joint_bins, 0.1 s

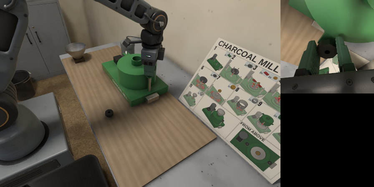R joints -2 28 94 0 58 47, 544 19 165, 0 0 -100, 70 71 0, 31. Torso joints 474. Base. Camera 243 -420 521, 37 64 -67, 87 -50 1

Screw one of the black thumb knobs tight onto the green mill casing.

128 128 128 129 128 170 0 128 128 128 128
